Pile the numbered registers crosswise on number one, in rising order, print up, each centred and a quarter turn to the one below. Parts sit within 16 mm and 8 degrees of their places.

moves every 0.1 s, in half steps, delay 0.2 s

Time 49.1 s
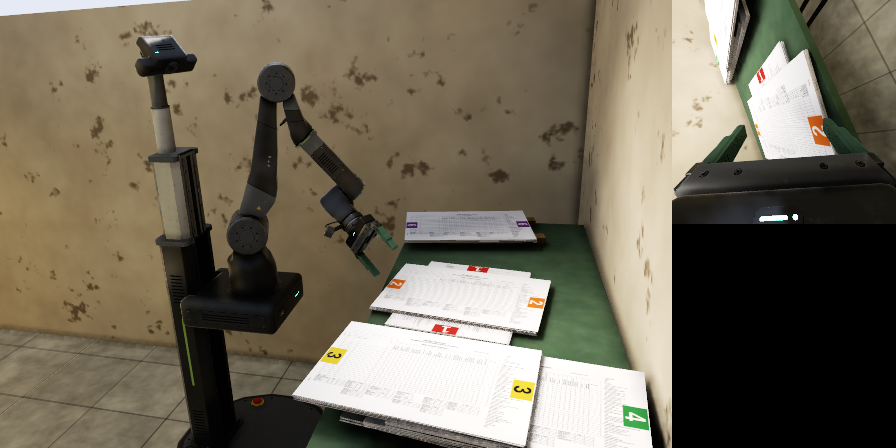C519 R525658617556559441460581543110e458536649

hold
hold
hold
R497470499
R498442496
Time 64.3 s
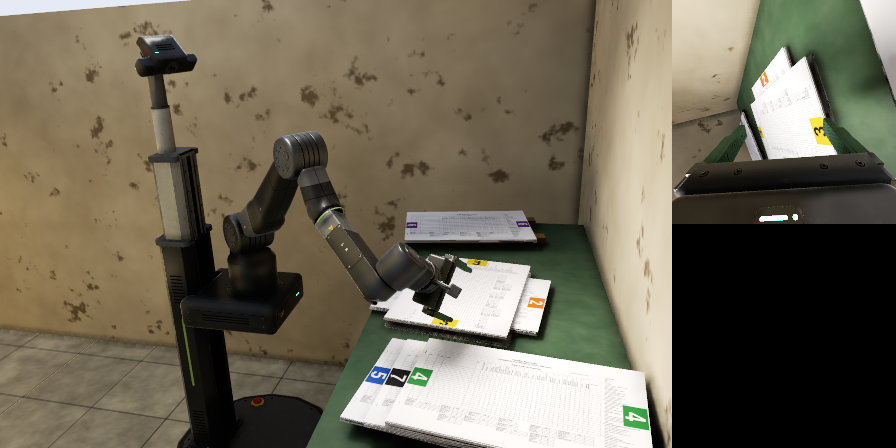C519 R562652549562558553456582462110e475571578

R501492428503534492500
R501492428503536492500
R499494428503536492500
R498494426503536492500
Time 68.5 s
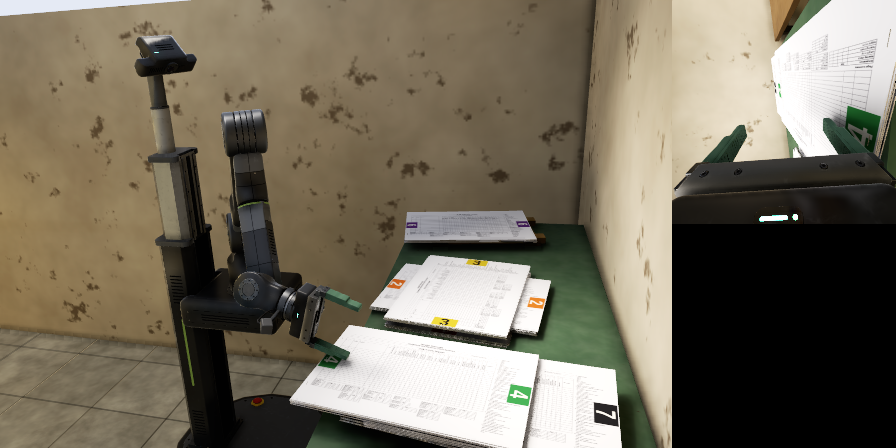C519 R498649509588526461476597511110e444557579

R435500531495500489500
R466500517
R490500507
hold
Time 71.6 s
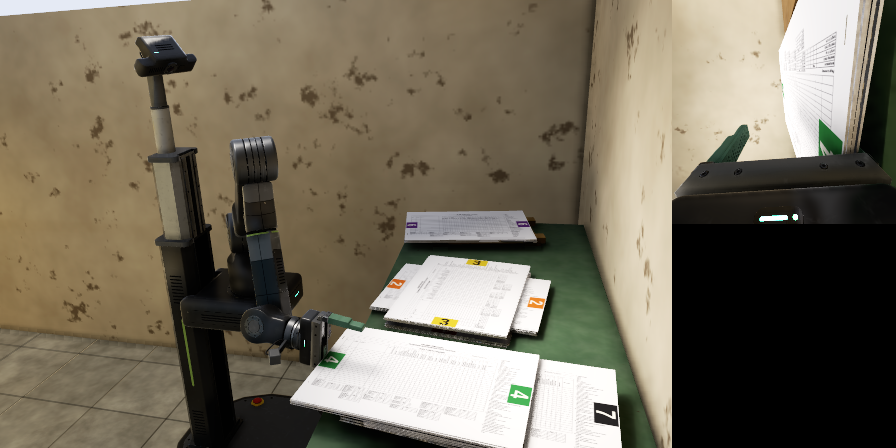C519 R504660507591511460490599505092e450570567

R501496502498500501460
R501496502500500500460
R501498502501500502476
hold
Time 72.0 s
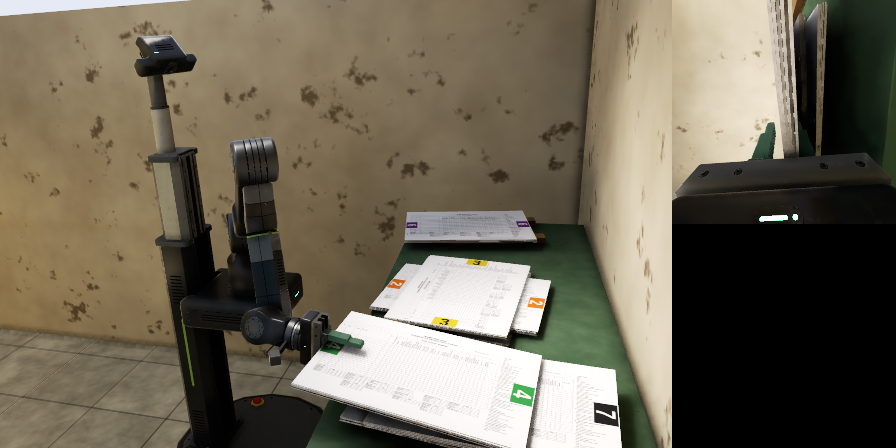C519 R504660507591510460491600504014e450571566

R499496503
R499494503
R498476501
R498458501501500502500
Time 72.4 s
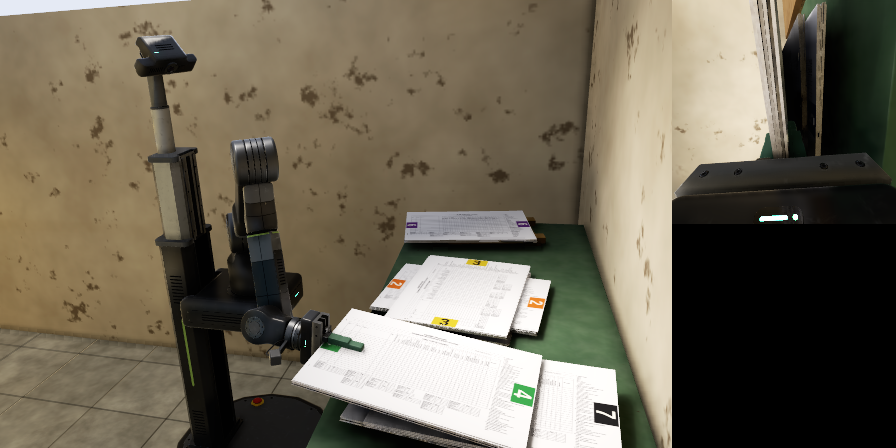C519 R504660507591511460490599504010e450571567

R499448503
R497450503
R498460501
R498476501495500489500
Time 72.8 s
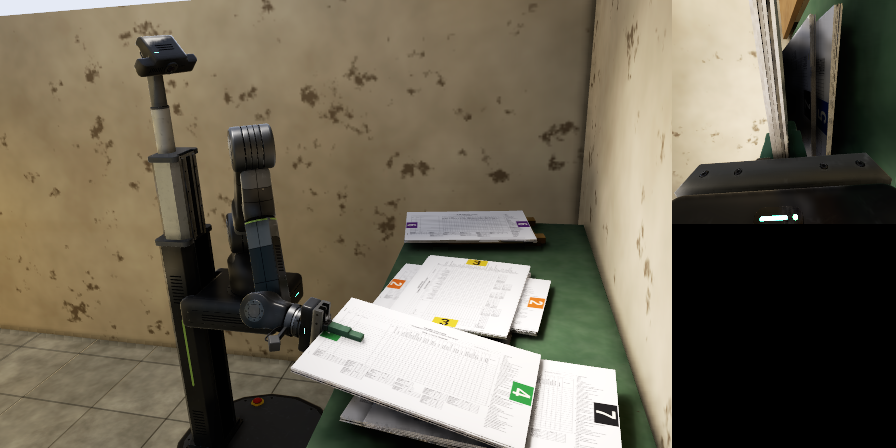C519 R504653507590517461484598507010e448564572

hold
hold
hold
hold
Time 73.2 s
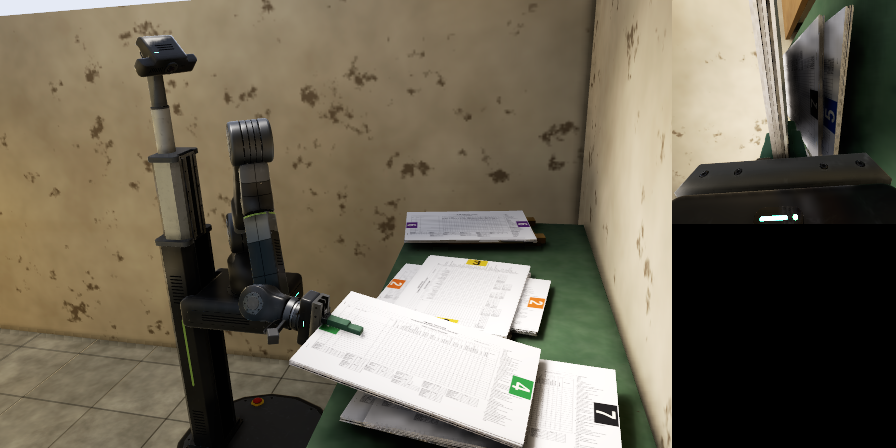C519 R504650506590517460484599507010e447561575

R499490503
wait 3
R506490524
R517486549496500491500
R528484575497498493500
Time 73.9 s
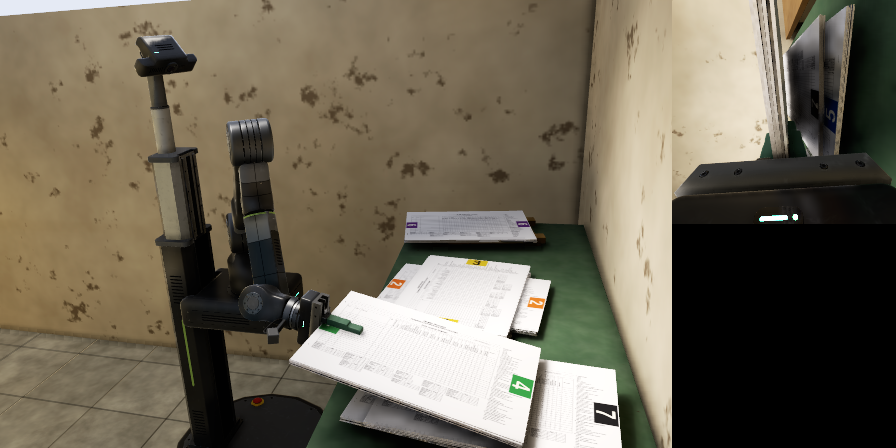C519 R504650507590517460485599507010e447561575

R535484590
R538486597497498493500
R539484599497498493500
R538484601498498495500
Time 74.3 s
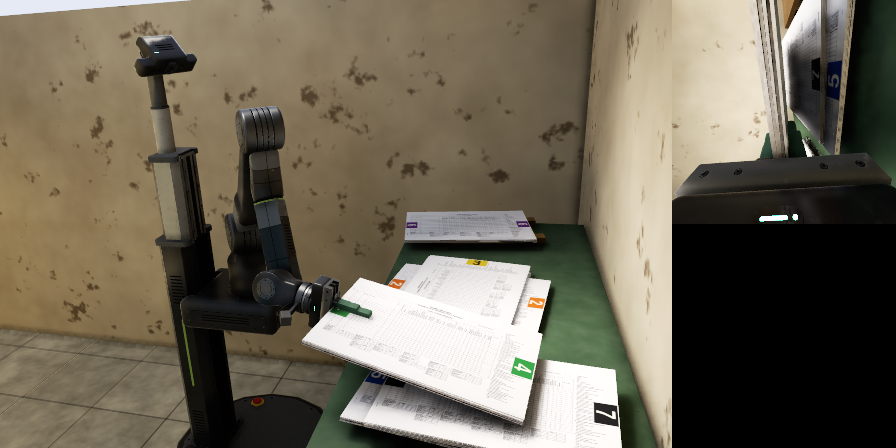C519 R510649523590518459484598507010e453556583

R537484600
R539484599497496493500
R539484599497496493500
R538482601497498493500
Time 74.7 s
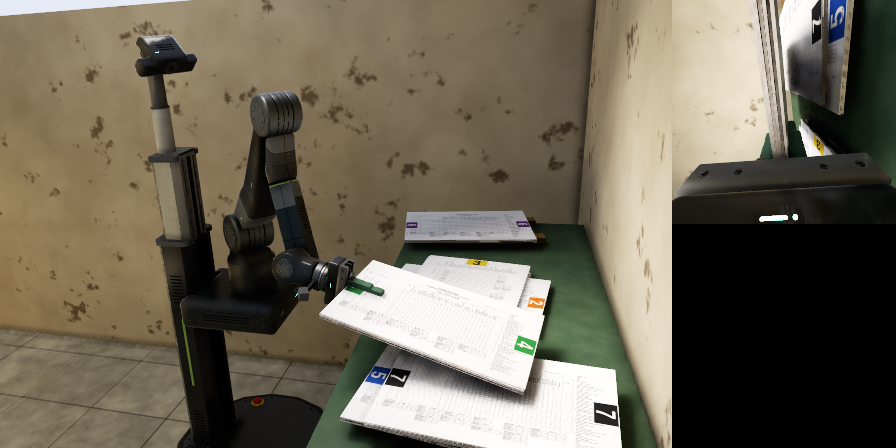C519 R518647544589520458482598508010e461550597

R538482601497498493500
R540484601
R539484599497496493500
R539484599497496493500
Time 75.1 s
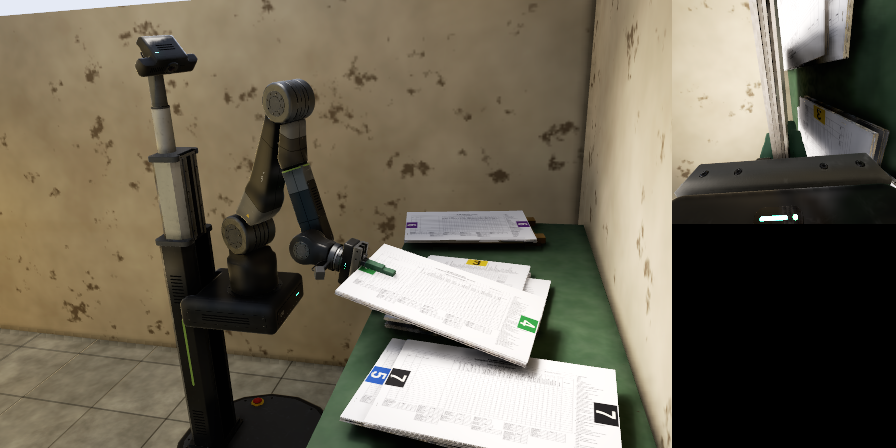C519 R527645566588522458480597509010e468545614

R539482599497496493500
R538482597
R539482599497498493500
R539482599
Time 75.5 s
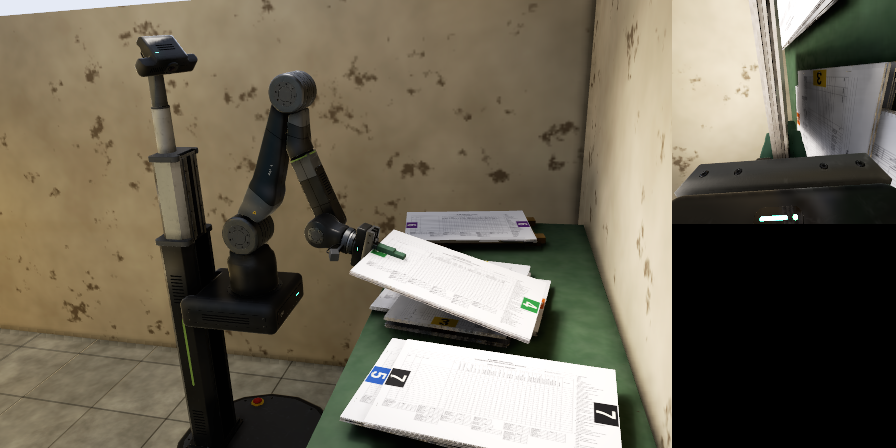C519 R535644587587524458478597510010e469541632

R537484595499496492500
R532496582
R524512566496498491500
R515540539
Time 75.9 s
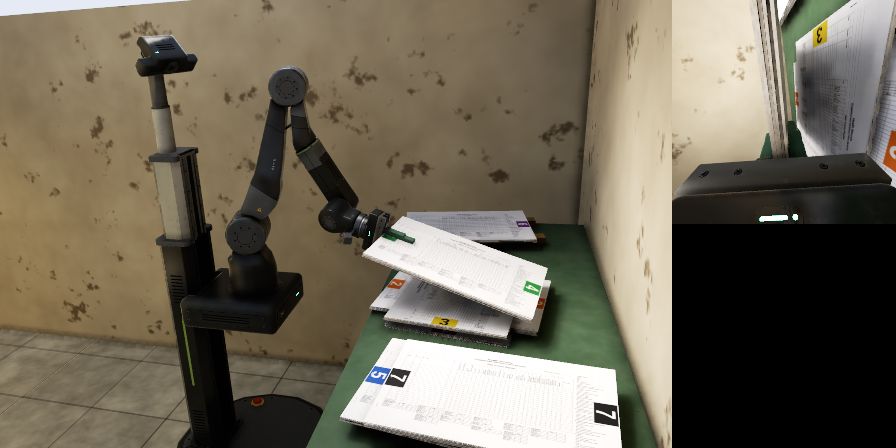C519 R545643611587526459476596512010e466539648

R508558518
R502558504498500495500
R498540501
R496518500
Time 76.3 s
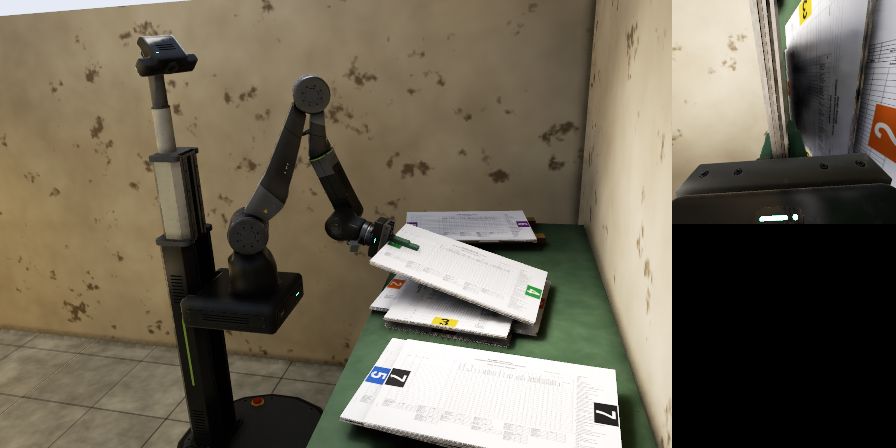C519 R547654617588526460477597511010e480545652

R497504499
hold
hold
R499500498500500500540
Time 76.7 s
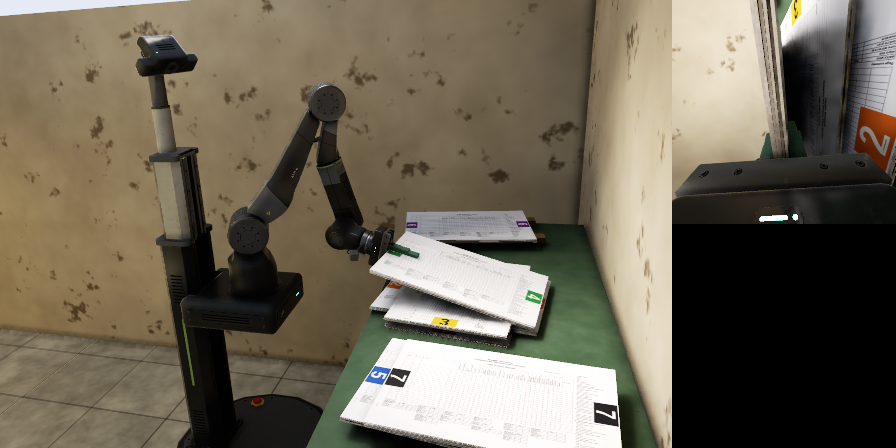C519 R547657617588523459479597510010e490551654

R499500498500500500540
R497500499500500500540
R497498499500500500540
R497498499500500500540
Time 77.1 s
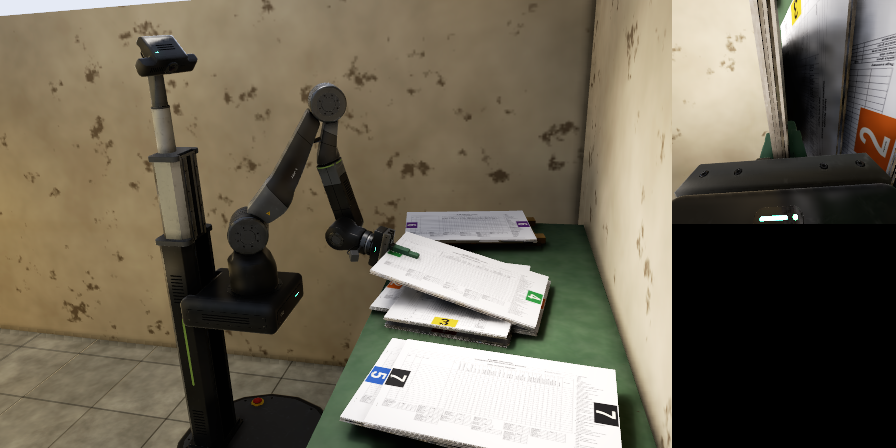C519 R547658617588522459480597509010e490552654

R497496499501500502540
R497496499501500502540
R497498499500500500540
R496500500501500502540
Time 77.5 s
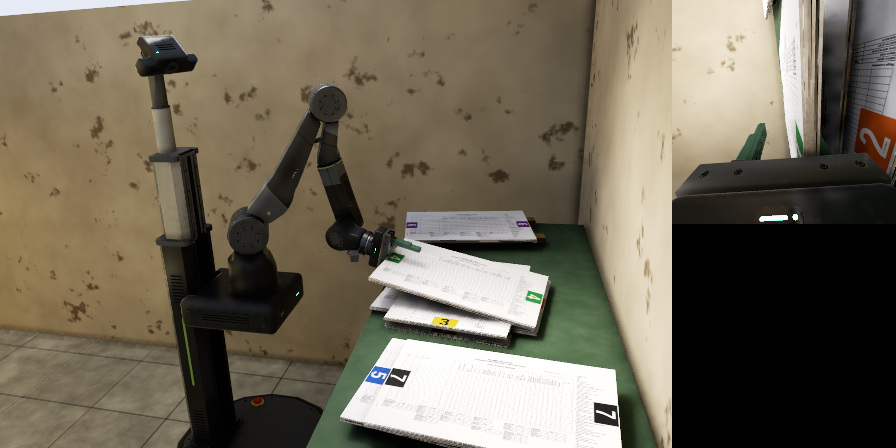C519 R547658616588522459480598509054e491552654

R496498502501500502523
hold
hold
R496498500
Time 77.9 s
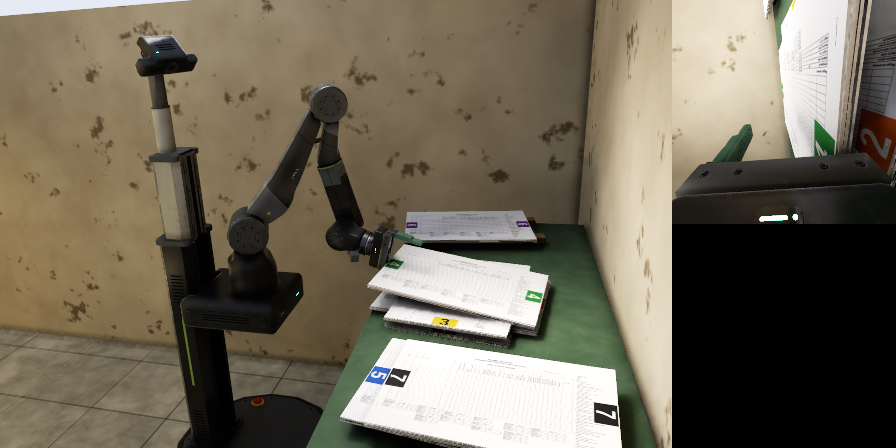C519 R547658616588522459480598509092e491552654

hold
R496498500502502504500
R496498495503506507500
R495500489506512513500
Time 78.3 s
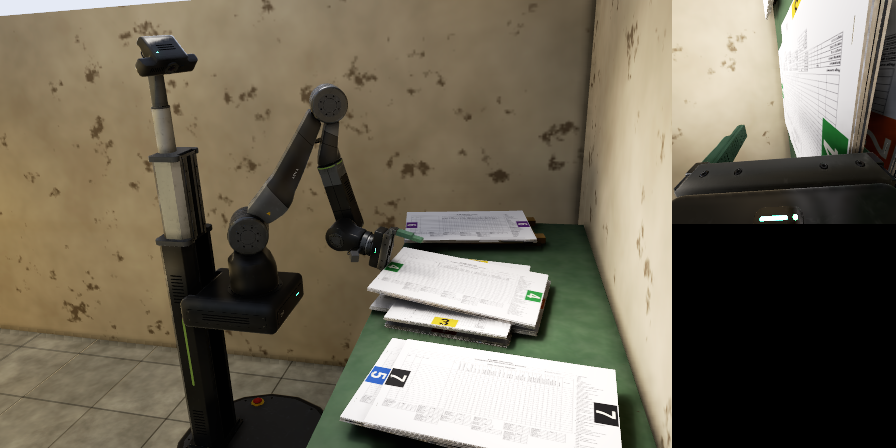C519 R547658616588522459480598509110e491552654

R493504484511520519500
R491506480514524522500
R492506482516524521500
R492506482516524521500
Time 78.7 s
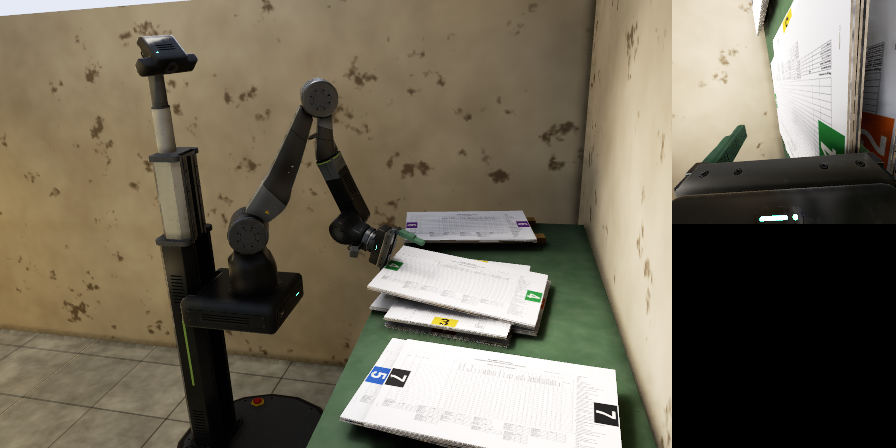C519 R546659614580533450472594517110e485548653

R494504481516524521500
R495504483518524521500
R494504487516520517500
R495502489514514511500
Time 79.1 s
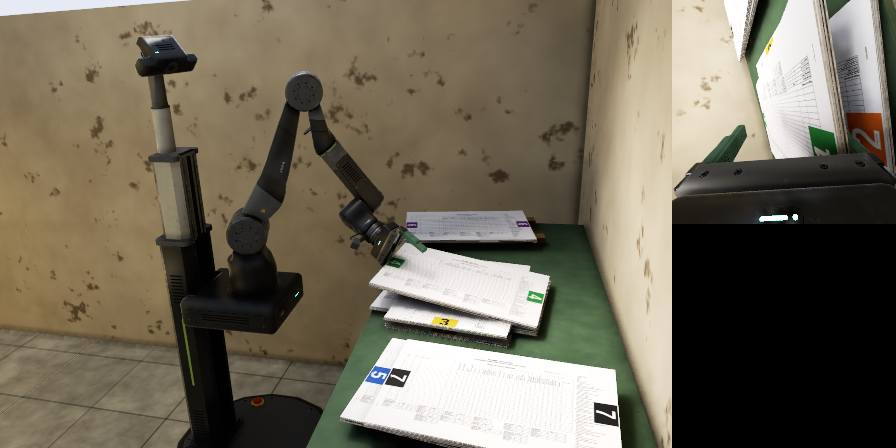C519 R545660610565550442463587533110e476543649

R495502493508508508500
R493502499
R480506509
R463510516
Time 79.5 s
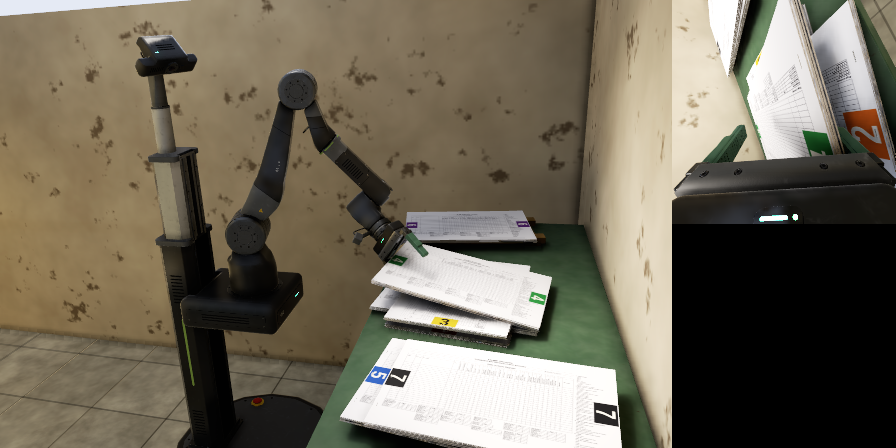C519 R544661608556558441460581542110e472541645

R454510520
R452508521
R451504522
R451498522
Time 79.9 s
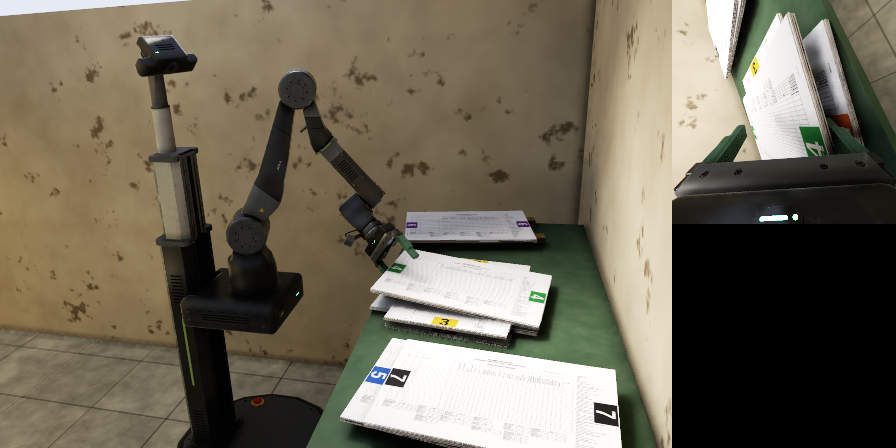C519 R537663611555558440460581542110e471541647

R458484518
R469466514
R475452509
R485450505
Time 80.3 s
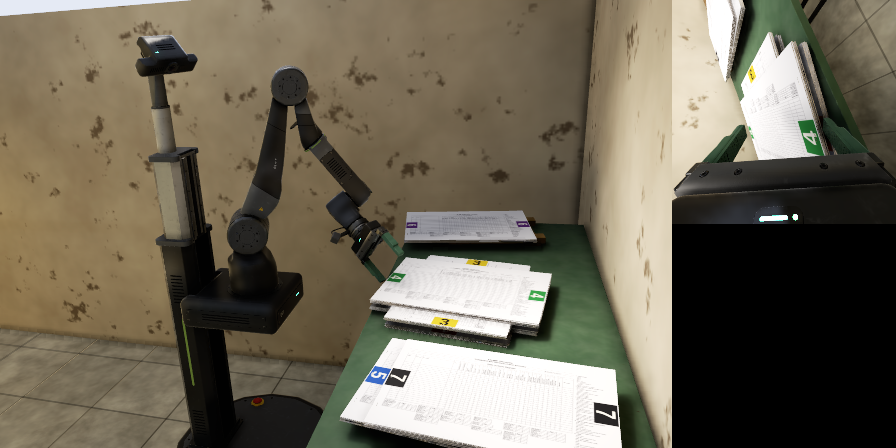C519 R528661616555558441460581542110e466538650

R492468501
R498488501
hold
hold
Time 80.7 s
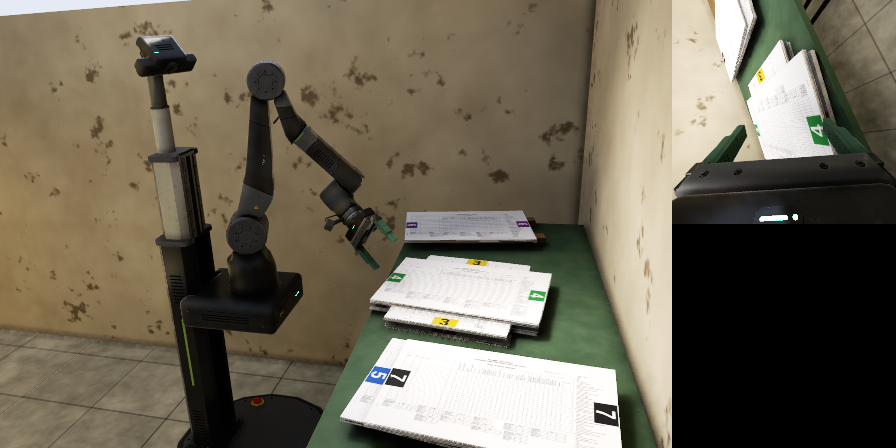C519 R525653617555559441460581543110e451534648

hold
hold
R499502498
hold
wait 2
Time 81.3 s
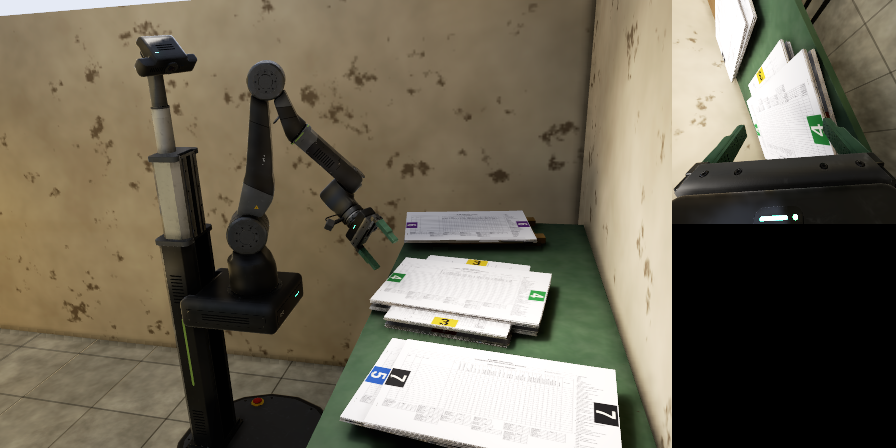C519 R525653617555559441460581543110e451534648

R506498473499498498500
R513498444498496496500
R519498419497494497500
R525496406496490495500
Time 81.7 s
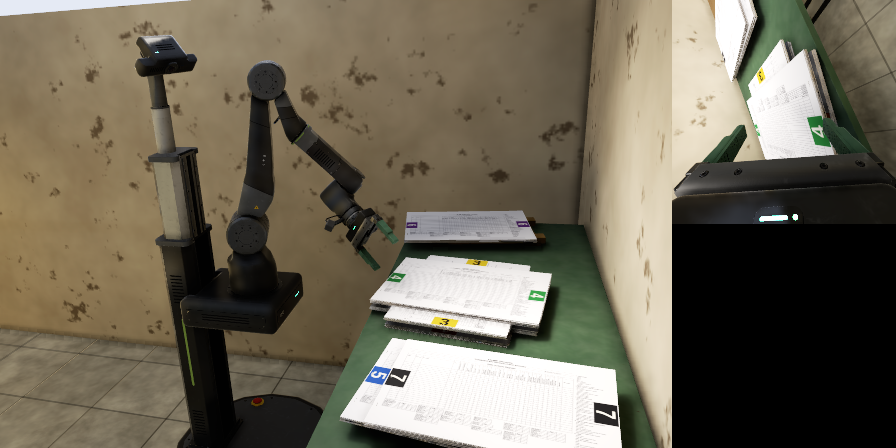C519 R526653615556558441460581542110e452534648

R524496400496490495500
R521496399496492495500
R524494400496492495500
R524494400496490495500
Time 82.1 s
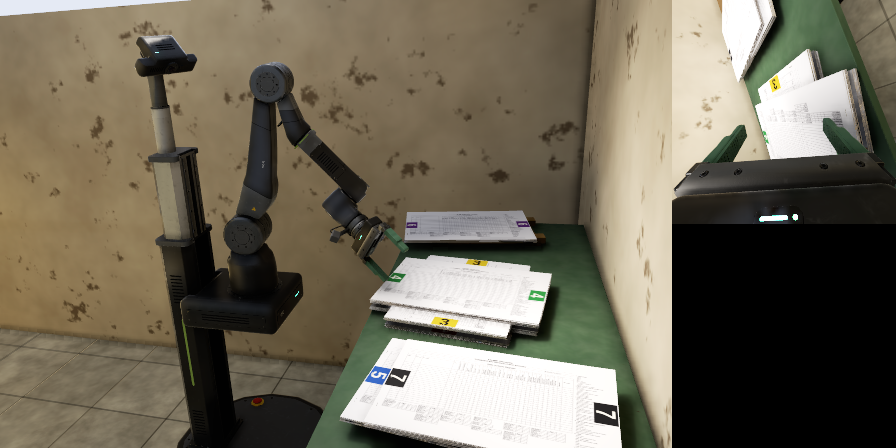C519 R531653595561555443460583538110e456535641

R524496400496490495500
R524496400495492493500
R525496402495492493500
R525496402495492493500
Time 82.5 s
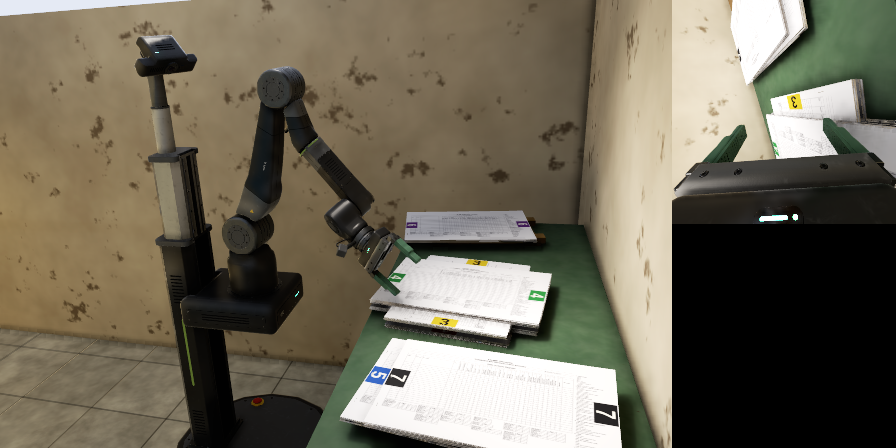C519 R537652570567552447460586532110e465540629

R522496401495492493500
R524494400495490493500
R525494402495490493500
R523494403495492493500
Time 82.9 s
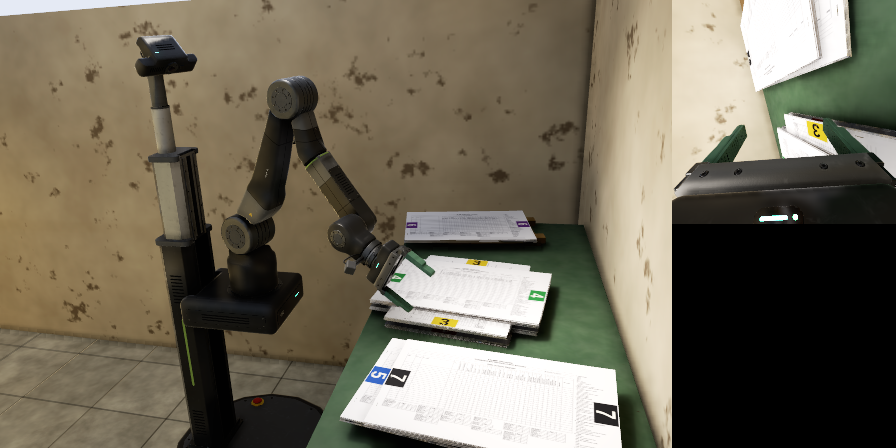C519 R542652551572548450461588528110e470544619

R523494403497492493500
R525494402497490493500
R523494403495490493500
R523494403495490493500
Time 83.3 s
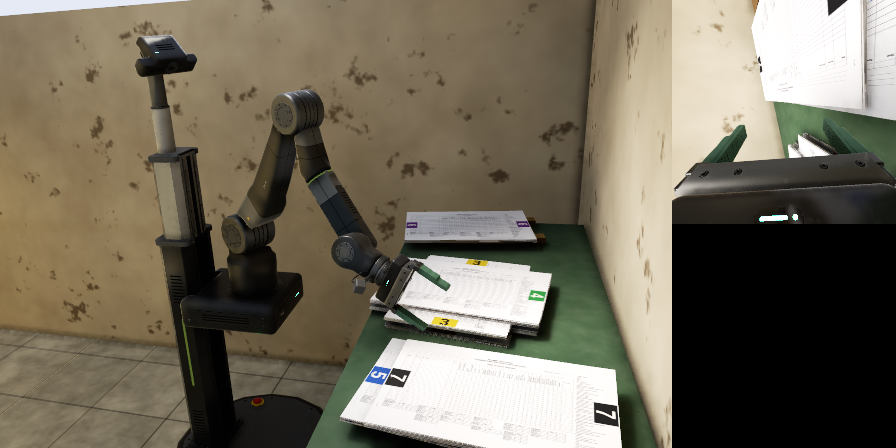C519 R547651529577544454463590523110e473552603

R523494403498490495500
R523494403498490495500
R523494403497490493500
R523494407497492493500
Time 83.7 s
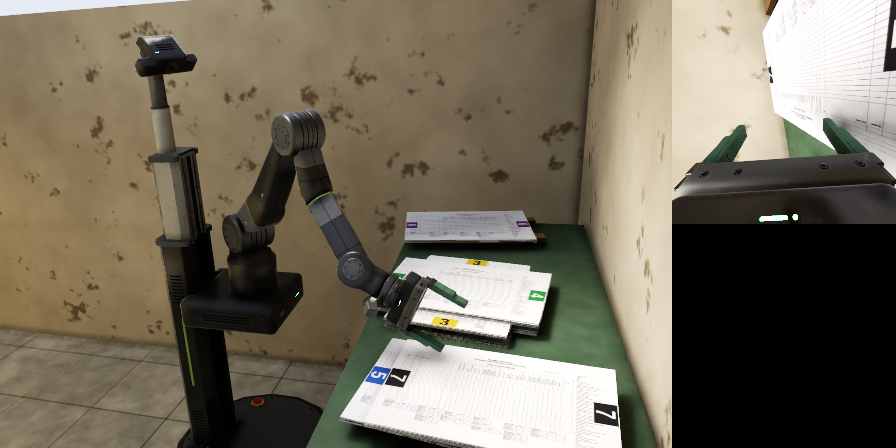C519 R552651507582540459464592518110e474562587

R518494422498492495500
R514494442498494495500
R508494468
hold
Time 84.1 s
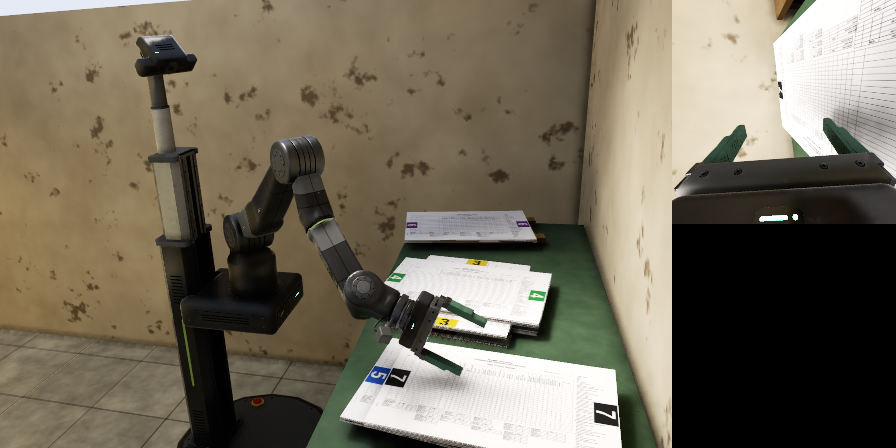C519 R557650487586536464467593514110e473575573

hold
hold
hold
hold
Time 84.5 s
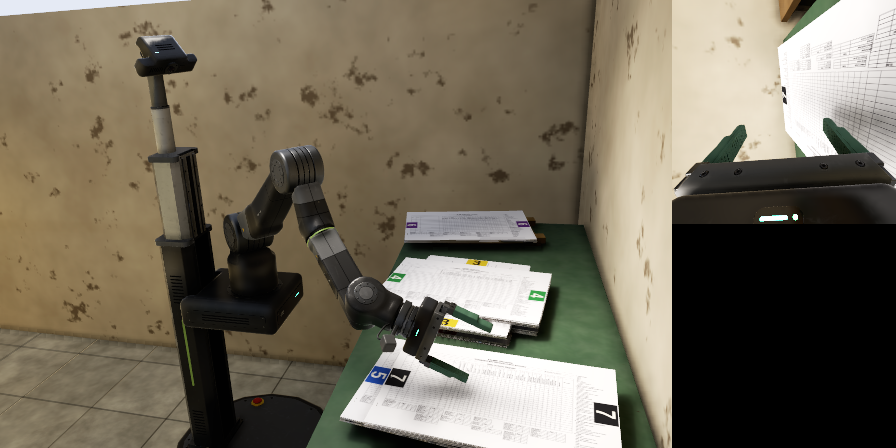C519 R558650483587534464468594513110e473578570

R500496504
hold
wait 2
R499522503
R495542504
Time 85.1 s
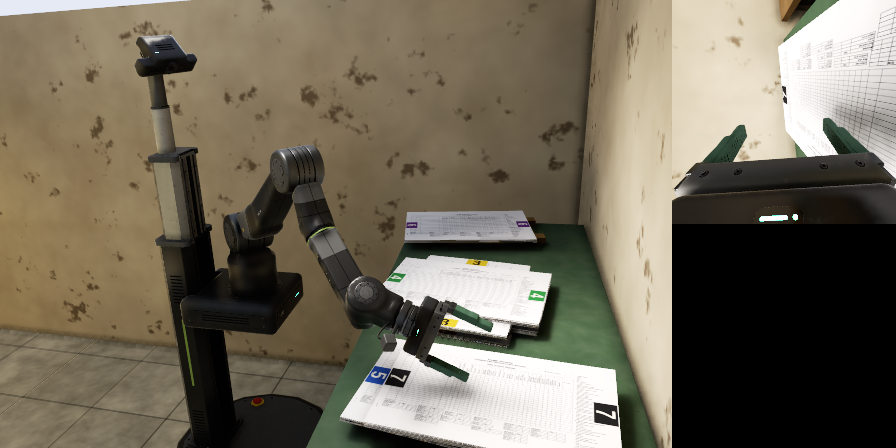C519 R558650483587534464468594513110e473578571

R479532511
R458506518
R436502528
R426504530
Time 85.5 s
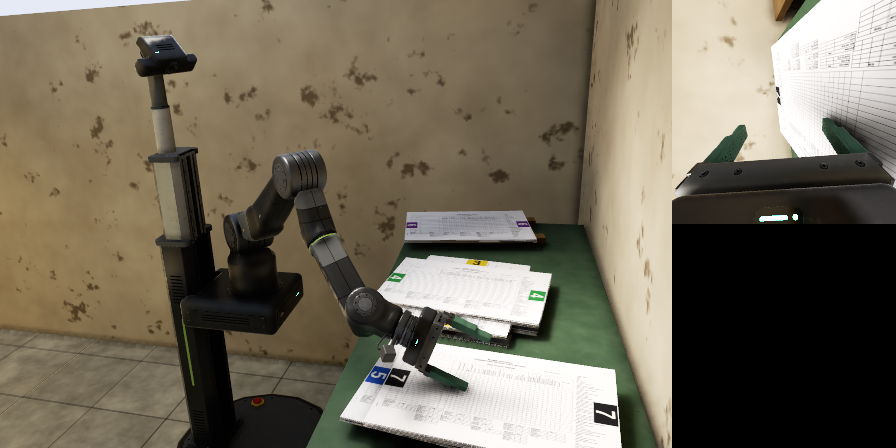C519 R557655484587534464469594513108e474580569

R420504533
R420504533
R419504535
R421504534
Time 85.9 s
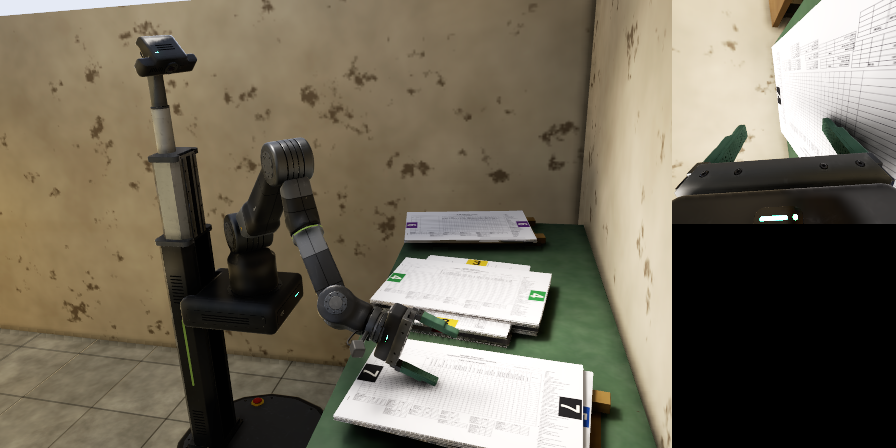C519 R542655490587534464469594513108e467572572

R430504529
R443502525
R451490522500500500500
R449478522499500498500
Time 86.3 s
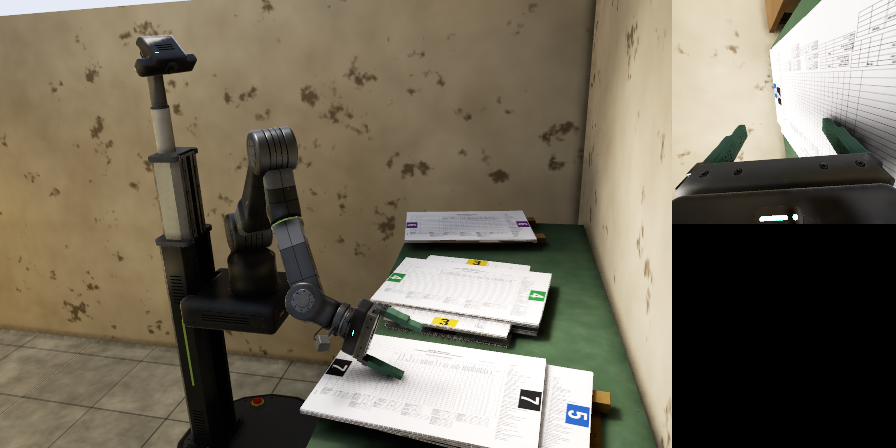C519 R526655496587533464469594513108e459566574

R432478530498500495500
R414488538496498491500
R406496539495498489500
R404498540495500489500
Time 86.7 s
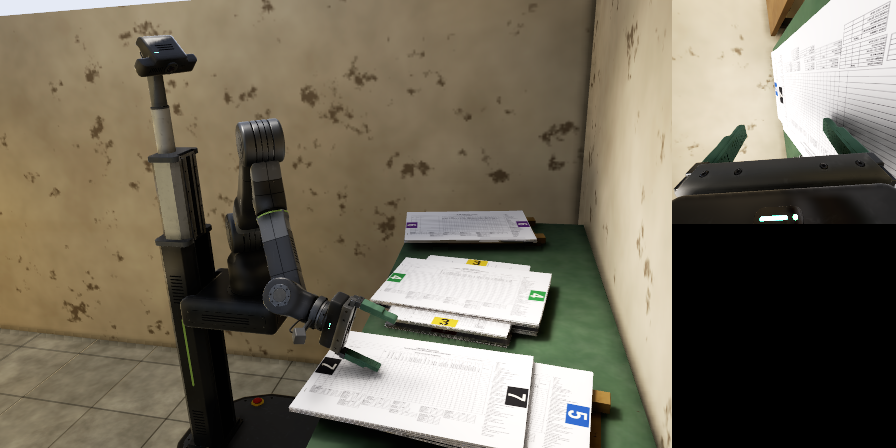C519 R512652502588530464472595512110e449561576

R405500542494500487500
R408500540494500487500
R420500533496500491500
R440500526497498493500
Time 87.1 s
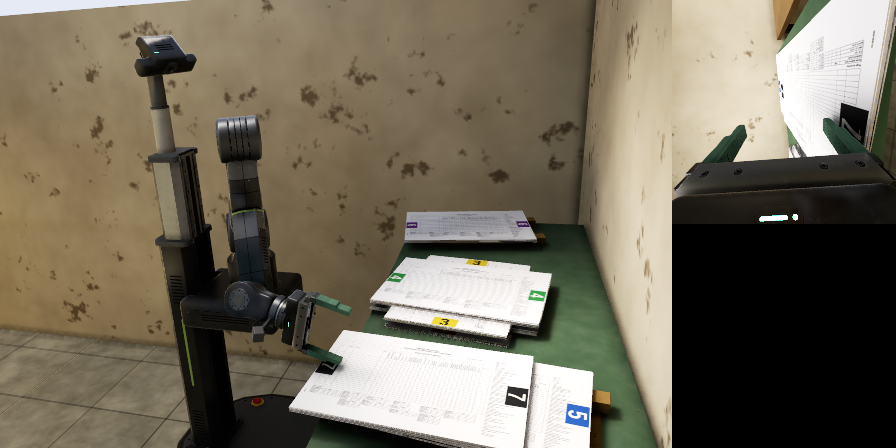C519 R493652510590522463480598508110e440560575

R470498515
R492500506
hold
hold
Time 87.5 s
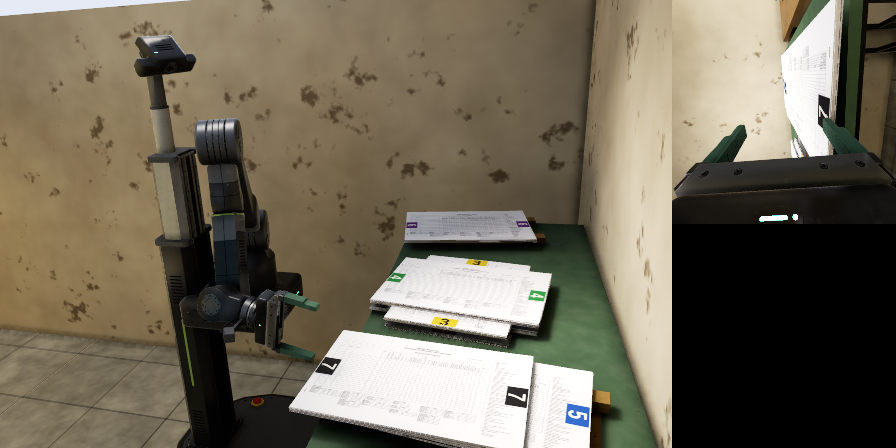C519 R480652515591516463485599506110e431560574

hold
hold
hold
R500500500
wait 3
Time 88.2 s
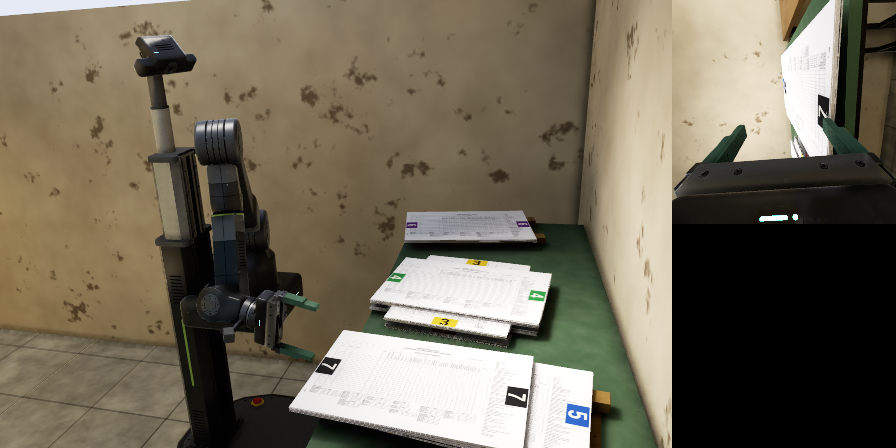C519 R480652515592516463485599506110e431560573

R495524504498500496500
R491546504497498493500
R503548497499498492500
R523534492498498495500
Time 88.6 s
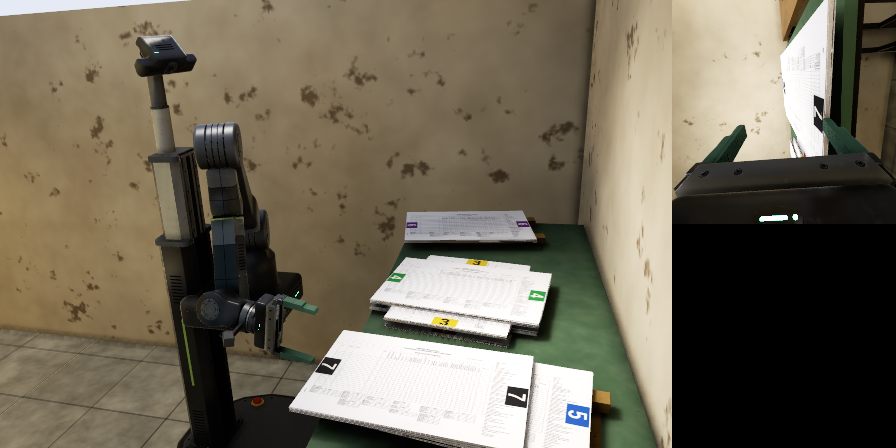C519 R480656515592514463487599505110e430562571

R550518485
R568504477
R576500473
R569500474
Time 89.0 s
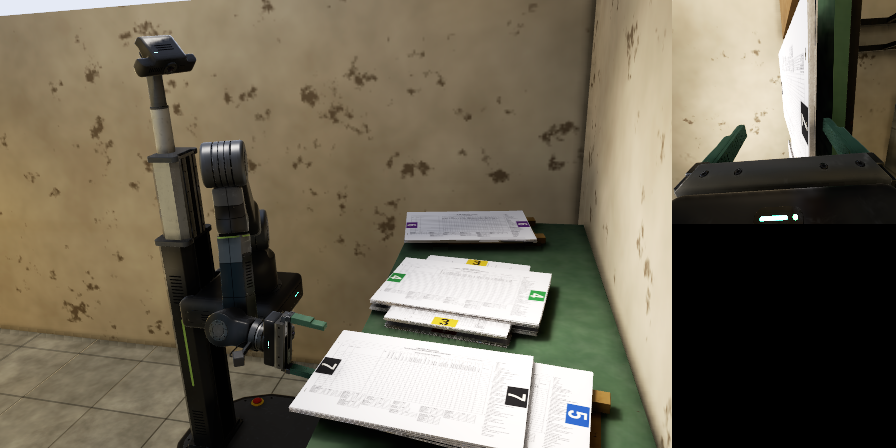C519 R489662511593510464490599504110e437571564

R557498480
R542498486
R521498493
R506498499
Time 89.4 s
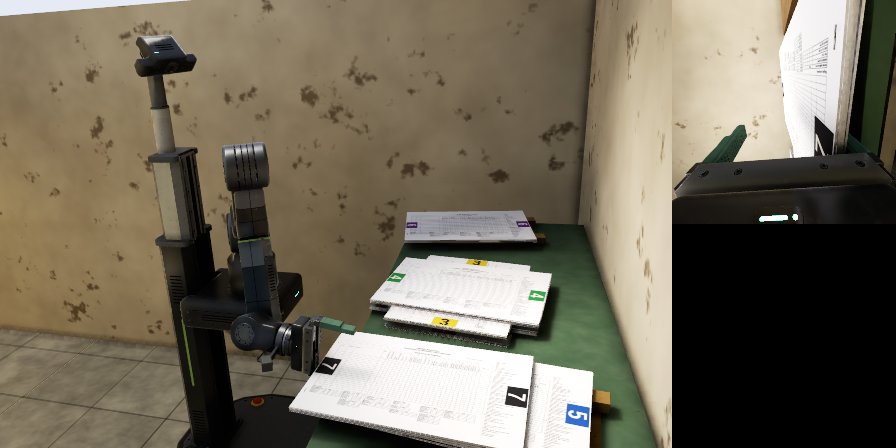C519 R501662506593511464490599504110e447573564

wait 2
R501498502500500500460
R501498502500500500460
R501498502499500498460
R501498502499500498460
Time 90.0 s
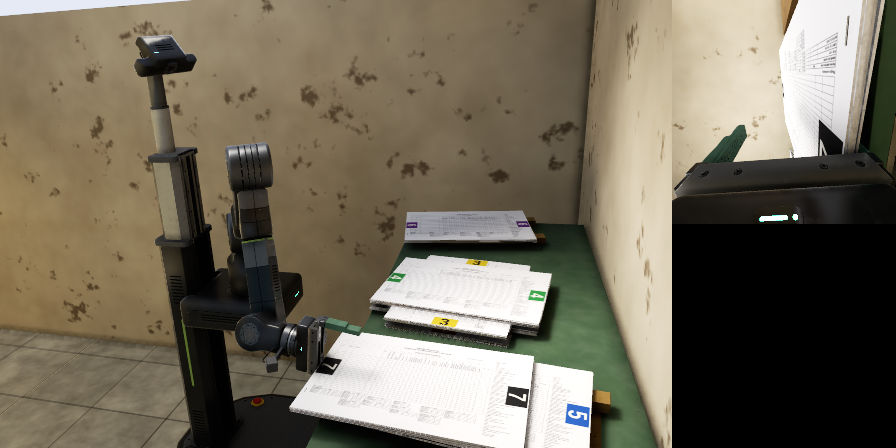C519 R502663506593511464490599504110e447573564

R501496502500500500460
R501496502501500502460
R501496502500500500460
R499496503500500500460
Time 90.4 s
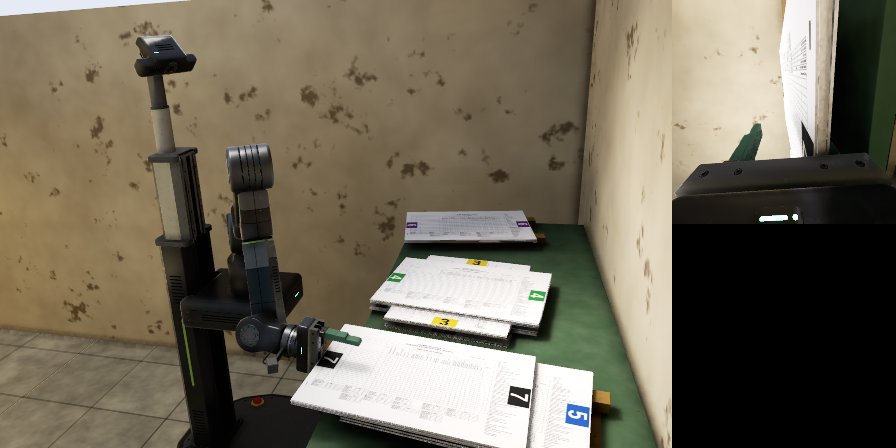C519 R502663506593510464490599504041e448574564

R499498503501500502476
hold
R498486501
R498466501
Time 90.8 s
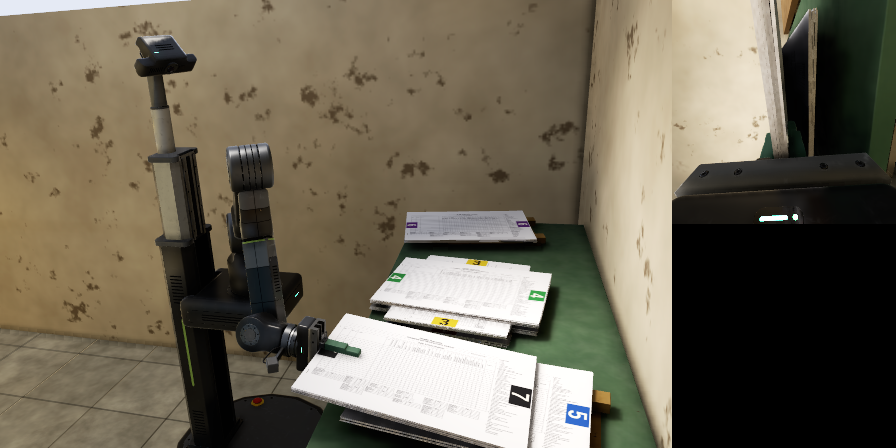C519 R502663506593511464490599504010e448573564

R499450503501500502500
R499446503
R499452503
R498468501
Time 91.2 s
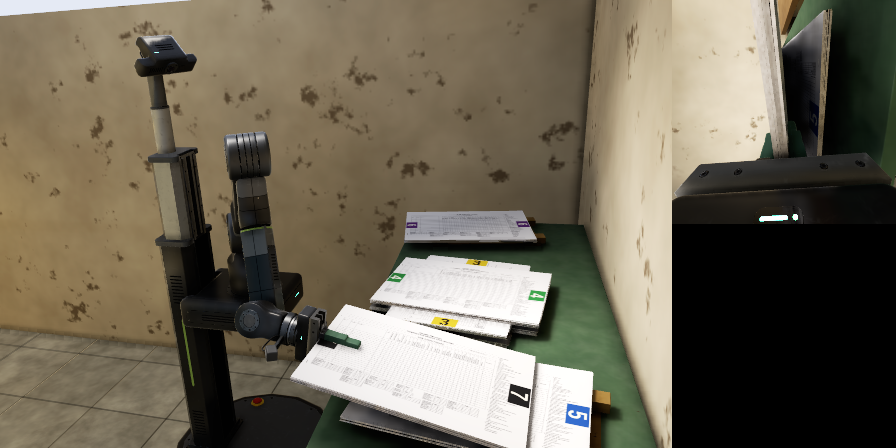C519 R502657506592517465484599506010e446568568

hold
hold
hold
hold
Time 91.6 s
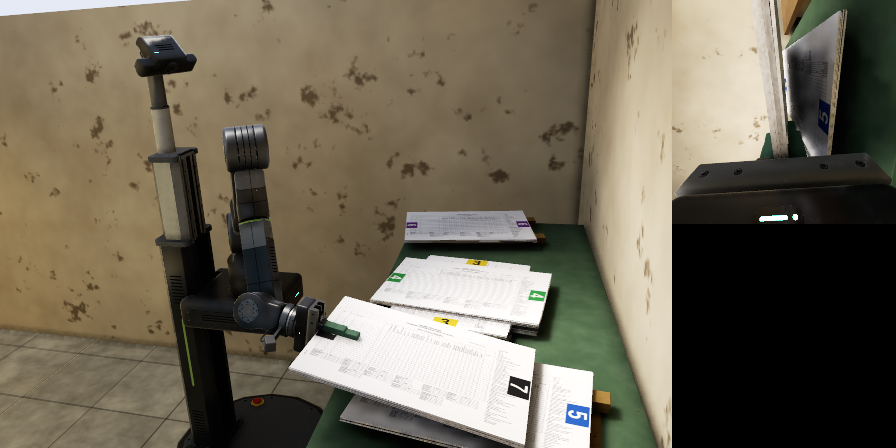C519 R502653506592517465485599506010e445564571

hold
R499490503
R499488503
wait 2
R499492503
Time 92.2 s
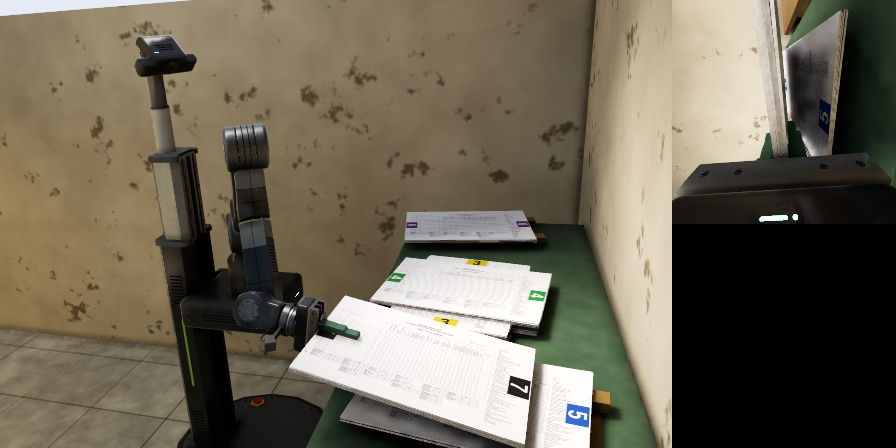C519 R502652506592517465485599506010e445564572

R501492506
R507492525
R515490550496498491500
R527490578496496491500
R533492595496494491500
